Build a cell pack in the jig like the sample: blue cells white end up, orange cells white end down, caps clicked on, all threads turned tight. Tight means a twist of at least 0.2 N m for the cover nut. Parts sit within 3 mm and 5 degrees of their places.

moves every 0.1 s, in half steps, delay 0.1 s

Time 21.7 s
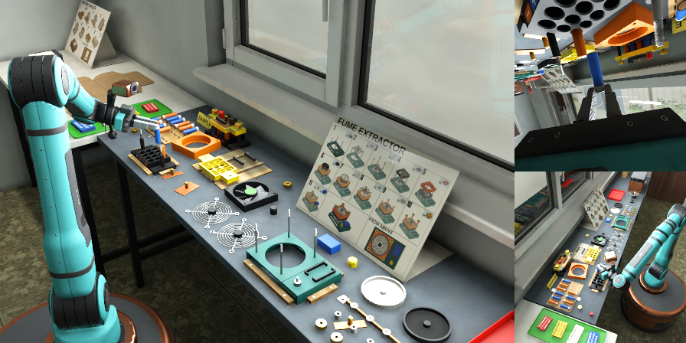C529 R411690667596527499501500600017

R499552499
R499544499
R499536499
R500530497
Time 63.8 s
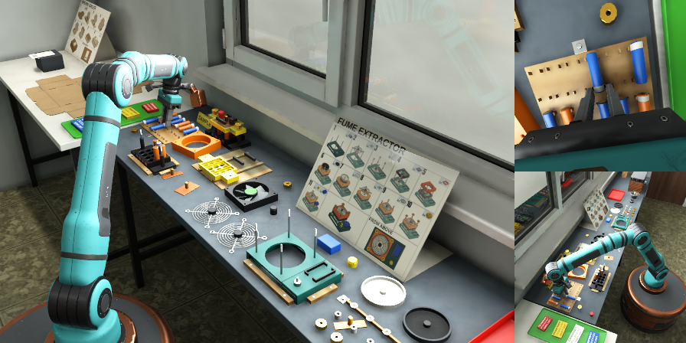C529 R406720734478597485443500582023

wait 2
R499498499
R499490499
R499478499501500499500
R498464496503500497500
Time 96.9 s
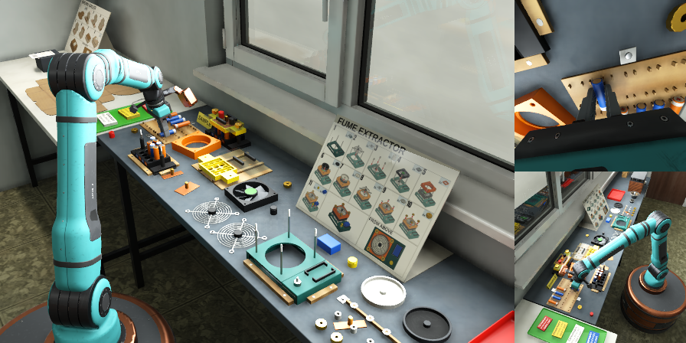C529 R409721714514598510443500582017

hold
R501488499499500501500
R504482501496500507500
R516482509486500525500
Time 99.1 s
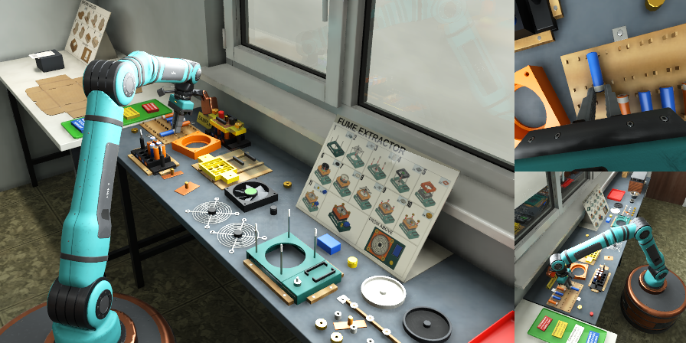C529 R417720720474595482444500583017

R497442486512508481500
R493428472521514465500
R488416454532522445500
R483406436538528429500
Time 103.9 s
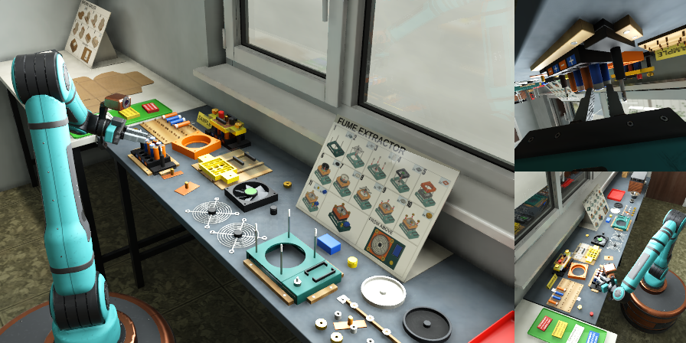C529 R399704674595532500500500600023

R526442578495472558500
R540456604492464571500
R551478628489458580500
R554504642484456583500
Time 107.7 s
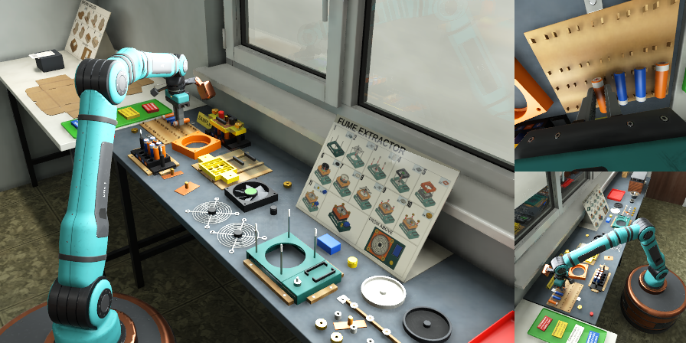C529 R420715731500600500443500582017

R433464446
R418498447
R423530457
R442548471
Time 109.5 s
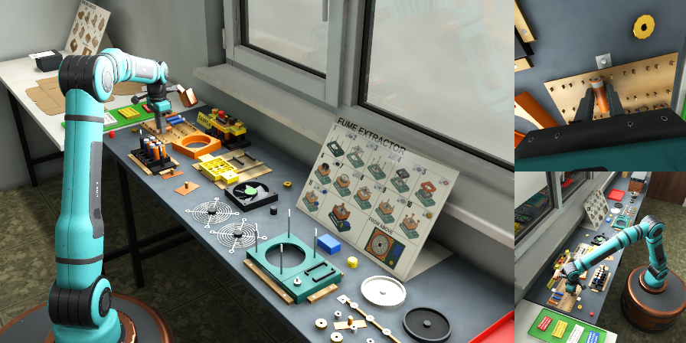C529 R404721721500600500443500582023

R530488517481500526500
R542496525476500535500
R545502528473498538500
R533506520480498531500
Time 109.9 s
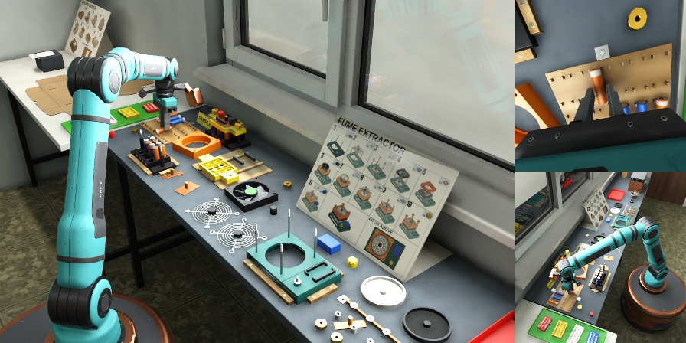C529 R408719724488599492443500582023

R517510511488500519500
R506508503
hold
hold
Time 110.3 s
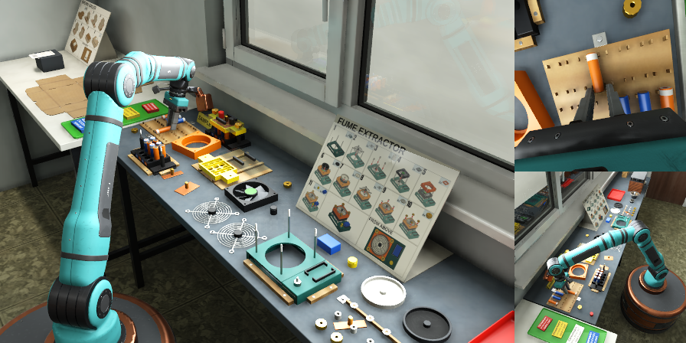C529 R412720727475595483443500582023

hold
hold
hold
hold
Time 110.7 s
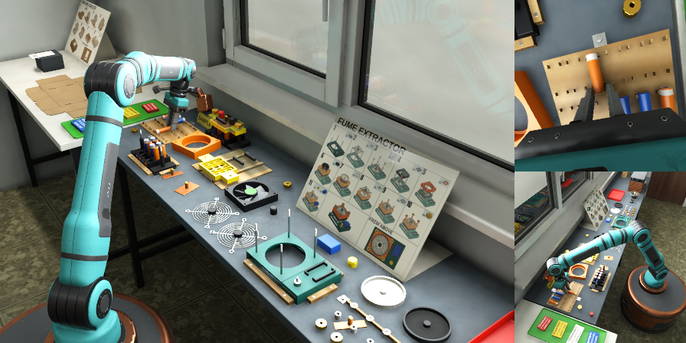C529 R412720727474595482443500582023

hold
hold
hold
hold
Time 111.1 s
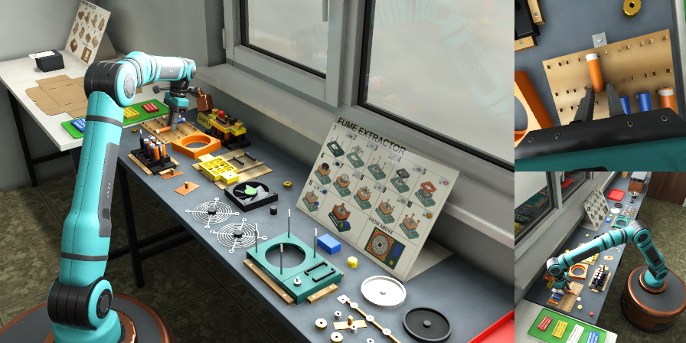C529 R412720727474595482443500582023

hold
hold
hold
hold
R500500497500500500477
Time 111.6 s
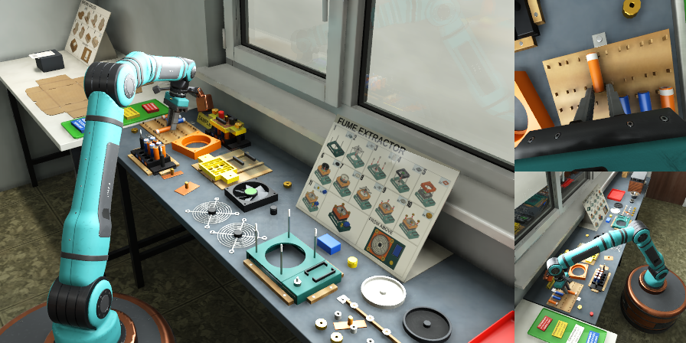C529 R412720727474595482443500582023

hold
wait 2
R499498499
R499492499
R499482499
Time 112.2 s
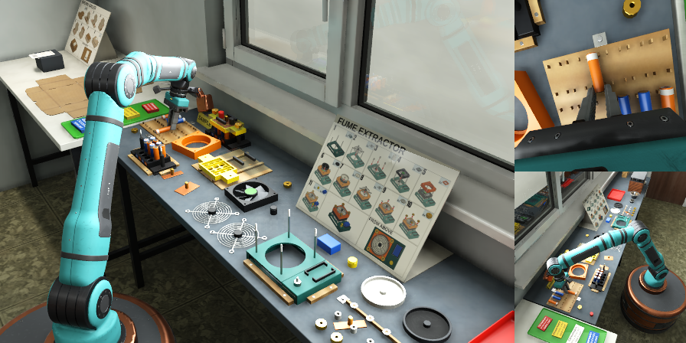C529 R412720727474595482443500582017

R500466494501500499500
R500452489504502496500
R499438469511508485500
R498428449517514472500
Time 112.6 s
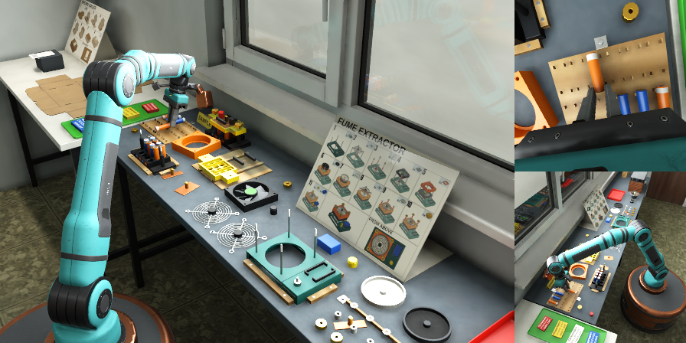C529 R413715725476596484444500583017

R497418424525522455500
R497414408530528443500
R497416391532532432500
R495420376533536422500
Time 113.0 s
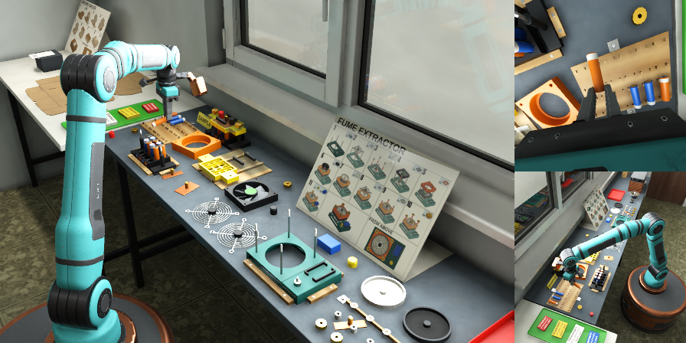C529 R412702712503600501457501590017

R492424360532538412500
R488428345528540404500
R483436332524542400500
R478448325520540396500
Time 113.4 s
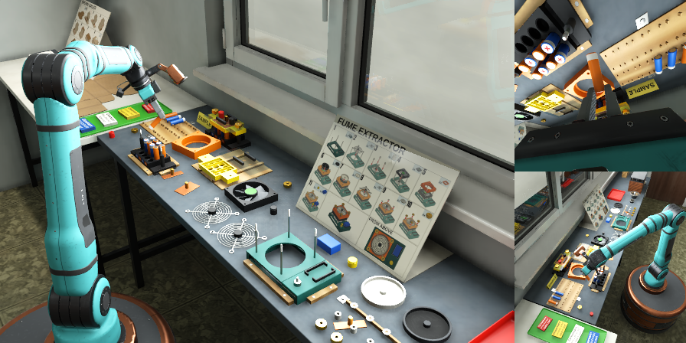C529 R411692691546588510476501597017

R473460328513538398500
R469476347509530405500
R469490374505522421500
R473502411502514442500
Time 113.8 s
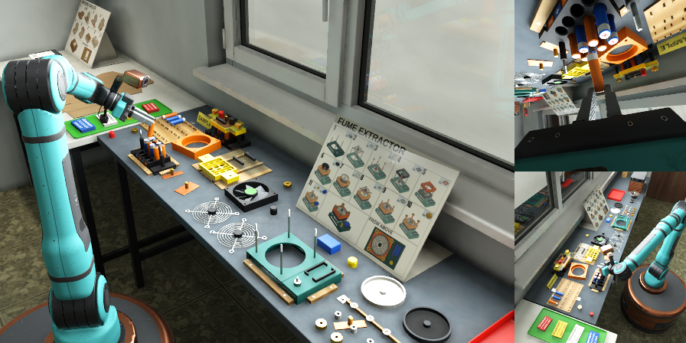C529 R408686665587550503496500600017

R482506443501508463500
hold
hold
R497500494
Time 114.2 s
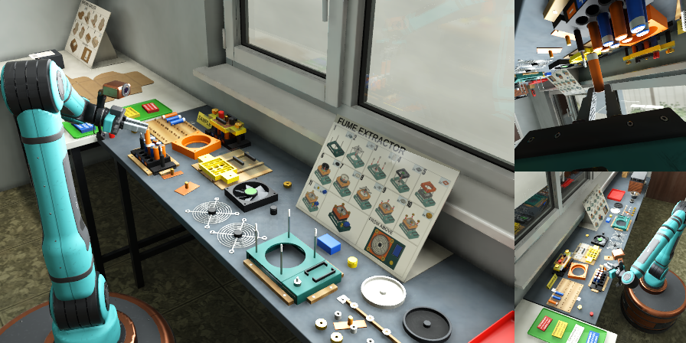C529 R405687656595531500500499600017

hold
hold
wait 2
R499506499
R499518501499500501500
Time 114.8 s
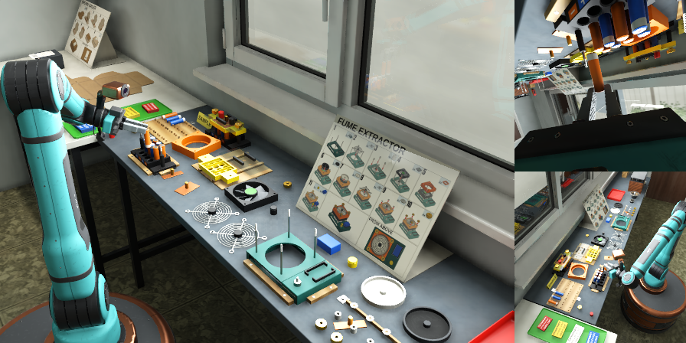C529 R405688656595531499501500600017

R499534501
R500546500
R499550499
R500550497
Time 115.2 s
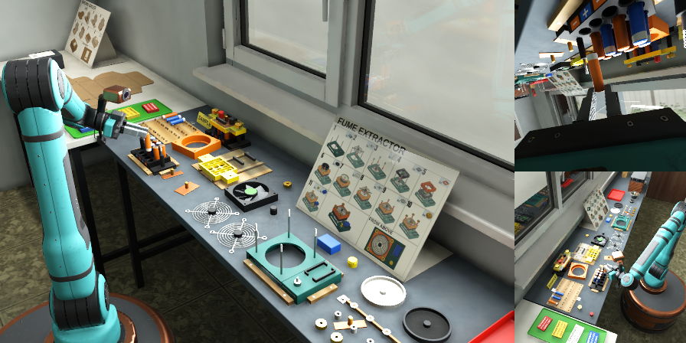C529 R405693656595531499501500600017

R499544499
R500536497
R499530499
R498528496
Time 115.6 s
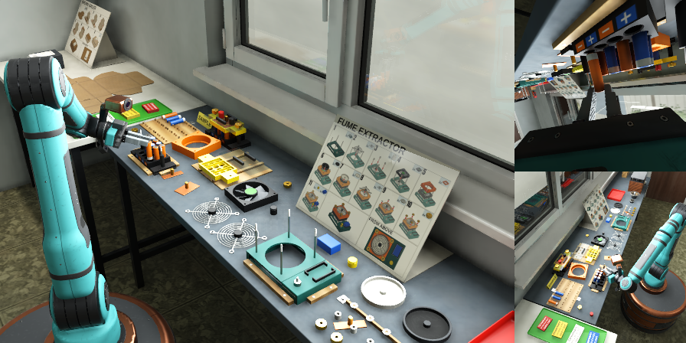C529 R405700656595531499501500600017

R499526499
R499520499
R499512499
hold
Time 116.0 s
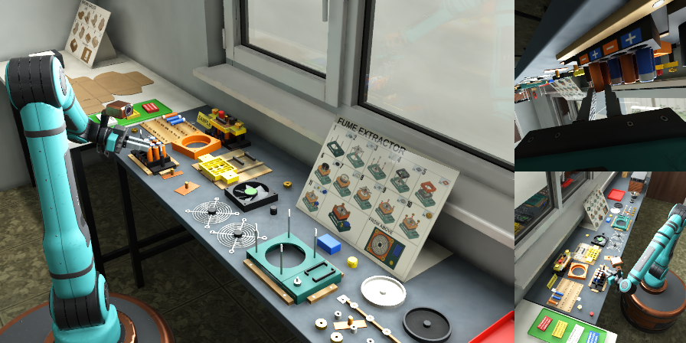C529 R405705656595531499501501600017

hold
hold
hold
R499496499500500500510
R499496499500500500506
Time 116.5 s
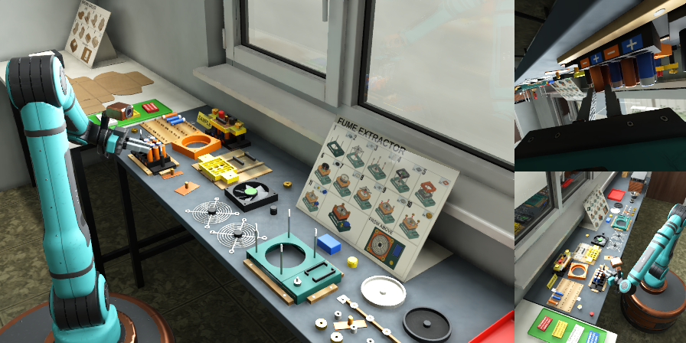C529 R405706656595531499501501600017

hold
hold
R497494500
R493486502
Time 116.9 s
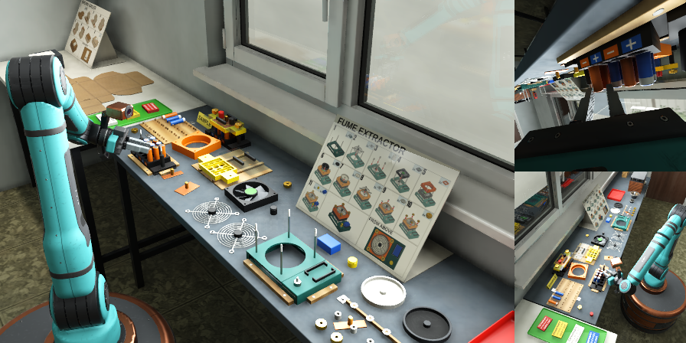C529 R405706656595531499501501600023

R489472517502498504500
R489456539502494510500
R495450574501488525500
R501454609499478540500
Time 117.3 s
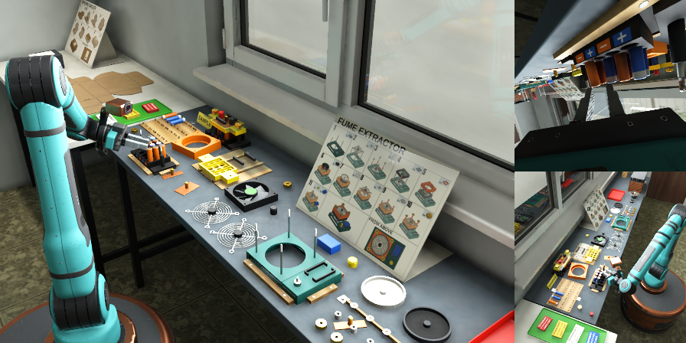C529 R404702659594533500500500600023

R508472640497470557500
R513492661493462570500
R517510671488458578500
R520522673485456581500
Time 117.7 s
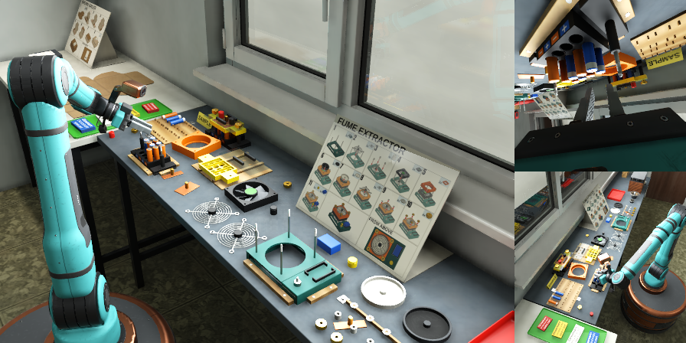C529 R404698679581558510486502599023

R522532672480454582500
R524538669477454579500
R527540663474458576500
R531540656471464571500
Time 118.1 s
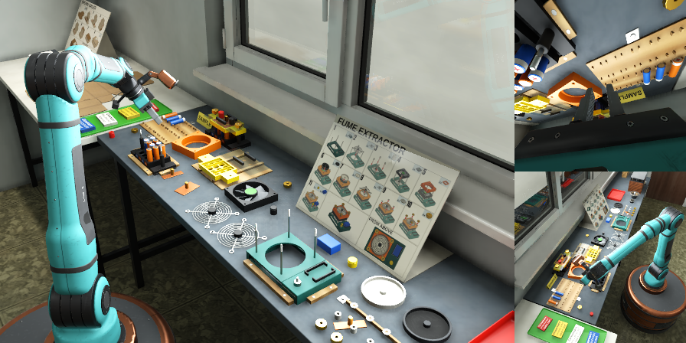C529 R407703706544589515462503593023

R533538644472470561500
R534536626477478546500
R531532599484486532500
R523524567491494519500
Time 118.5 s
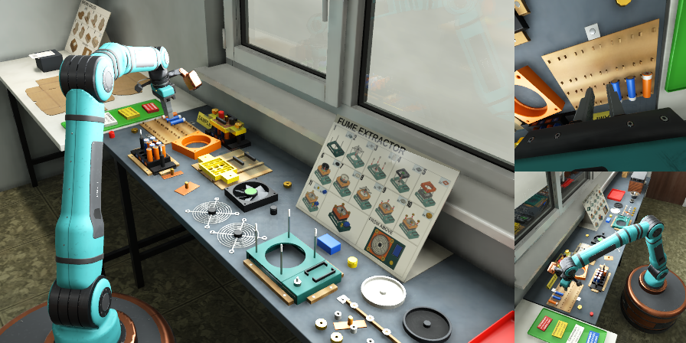C529 R412709731508600504446501584023

R516514539
hold
hold
R500498500
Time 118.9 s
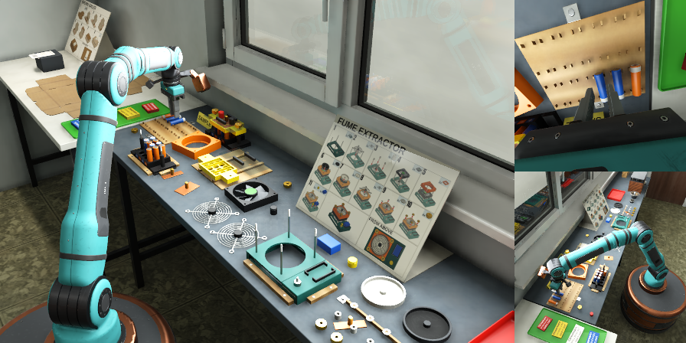C529 R416713740500600499443500582023

hold
hold
R499512499
R497524497501502499500
R497534497
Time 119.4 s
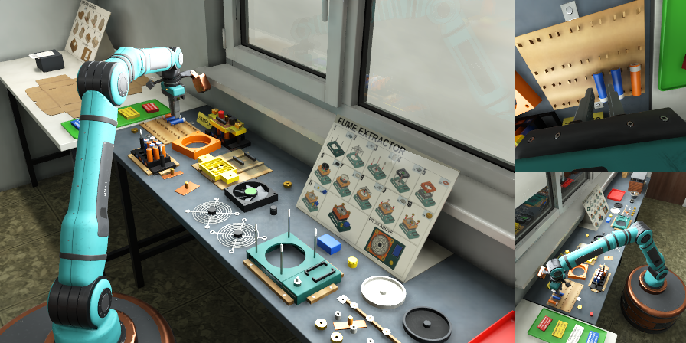C529 R416714740500600500444500583023

R497534497
R499528499
R499522499
hold
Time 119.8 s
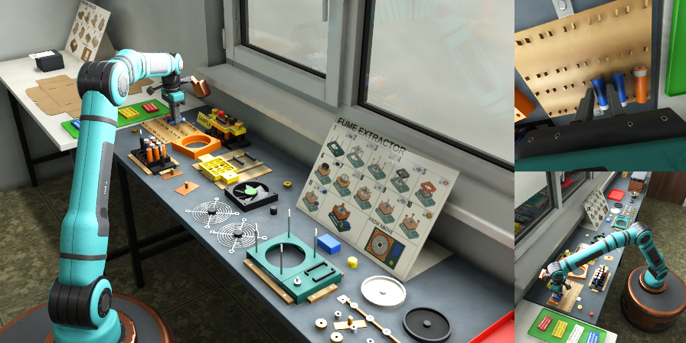C529 R415720740500600500444500583023

hold
hold
hold
R500496497501500501477
hold
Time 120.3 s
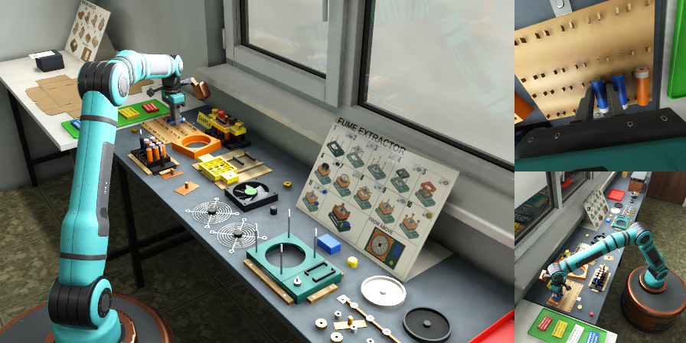C529 R415721740500600500444500583023

hold
R499498499500500500500
R499492499
R499486499
R496468496
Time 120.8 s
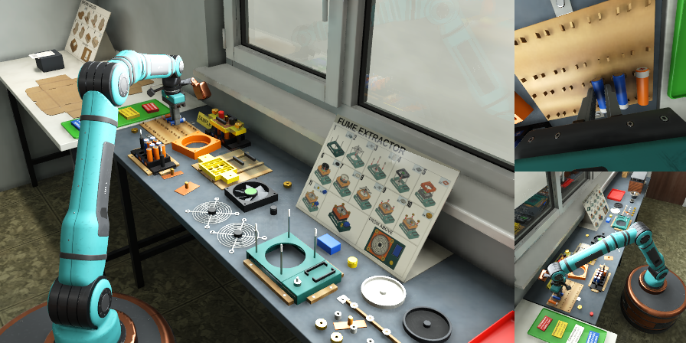C529 R415721740500600500444500583017

R491450489
R476438476
R453438460500498500500
R431462448
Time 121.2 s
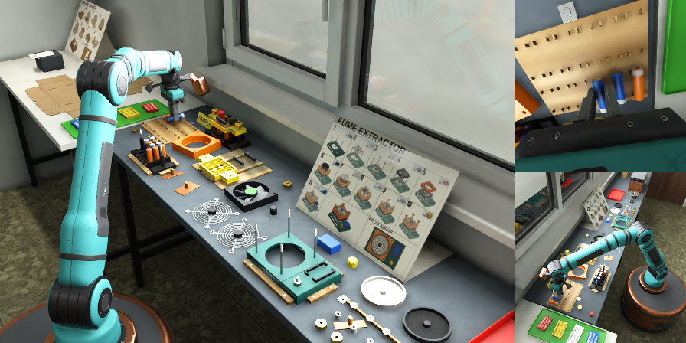C529 R413714738500600500444500583017

R420498445
R427530452
R446548467
R467548480
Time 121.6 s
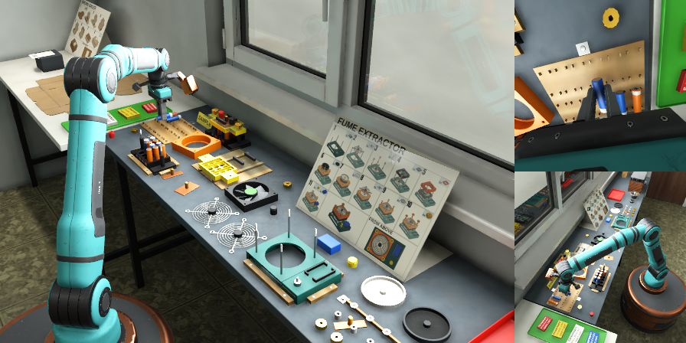C529 R403713731500600500443500582017

R484540491
R493526496
hold
hold
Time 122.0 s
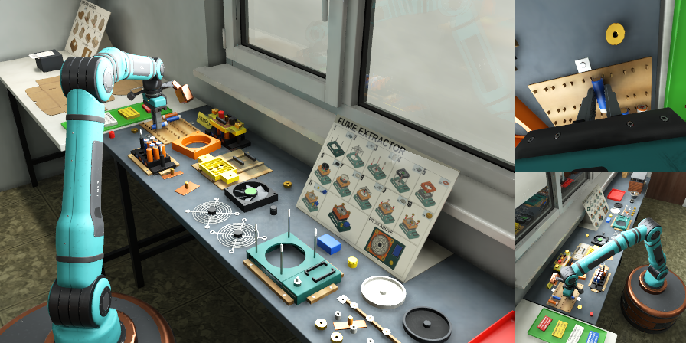C529 R399720729500600500443500583017

hold
hold
R499496499500500500510
R499496499500500500506
hold
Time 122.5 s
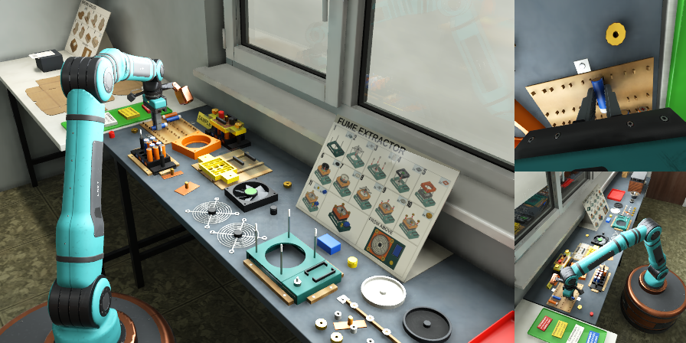C529 R399721729500600500444500583018

hold
R500492497
R501484499499498501500
R510480504493498510500
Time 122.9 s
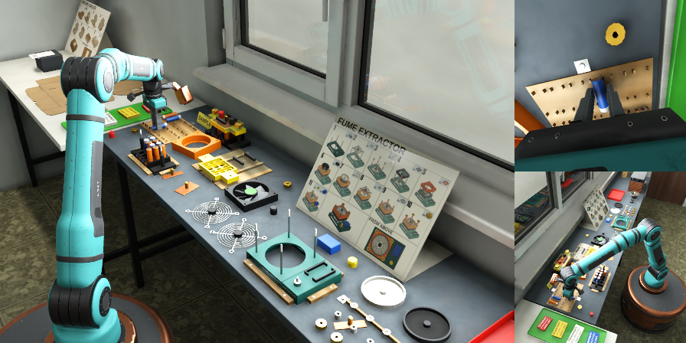C529 R399721729500600500443500582023

R523484516485500522500
R536492522479500532500
R545500528473500538500
R538504524476500535500
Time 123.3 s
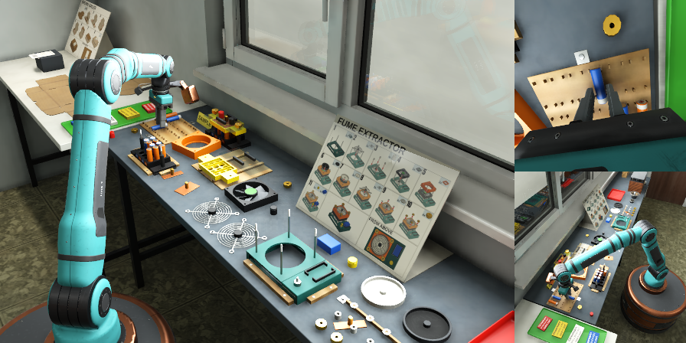C529 R404719732485598490443500582023

R526508516484500523500
R512508505
R503504500497500506500
hold
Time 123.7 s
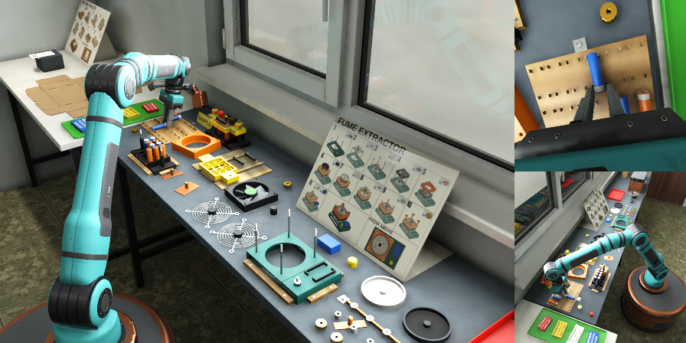C529 R407720734475595483443500582023

hold
hold
R500500500501500499477
hold
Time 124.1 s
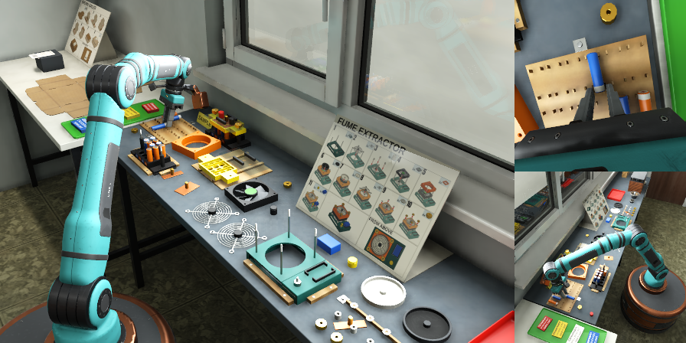C529 R407720734474595482443500582023

R499500499
hold
R499498499
R499490499
R499480499
R497466494501502499500
